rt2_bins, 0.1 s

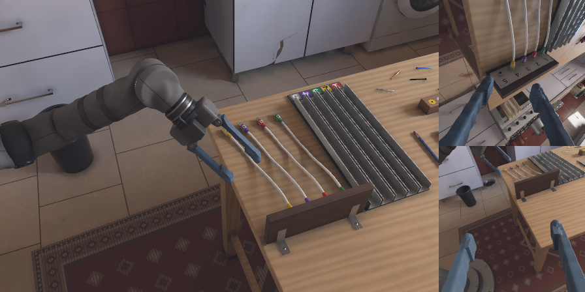R 536 -273 256, 28 79 -54, 94 -34 -1, 124. L 684 186 146, 48 -56 -67, 74 -14 65, 62. Camera 436 -269 813, 26 60 -76, 90 -43 -3

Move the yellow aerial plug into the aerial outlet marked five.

0 128 128 128 128 128 128 0 128 128 128 128 128 129 127
